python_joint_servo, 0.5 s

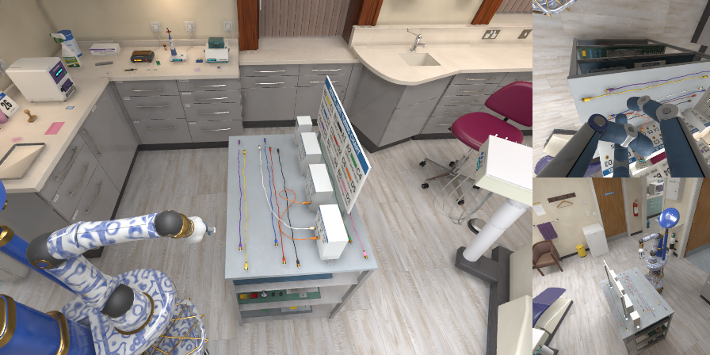R joints 52 -16 29 104 28 76 -57, 424 -11 1114, 36 21 -91, 77 47 42, 26, tips 0 28 102, 15 9 147, -15 9 147. Torso joints 410. Base. Camera 342 -517 1968, 37 54 -75, 83 -55 2
arm.servo_j([0.904, -0.280, 0.507, 1.808, 0.495, 1.330, -1.000])
arm.gripper.move(0.026)
arm.move_thumb(0.000, 0.028, 0.102)
arm.move_index(0.015, 0.009, 0.147)
arm.move_middle(-0.015, 0.009, 0.147)
torso.move(0.410)
base.move(0.000, 0.000, 0.000)

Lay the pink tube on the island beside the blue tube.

arm.servo_j([0.904, -0.279, 0.506, 1.808, 0.495, 1.330, -1.002])
arm.move_index(0.015, 0.008, 0.147)
arm.move_middle(-0.015, 0.008, 0.147)
base.move(0.002, -0.026, 0.020)
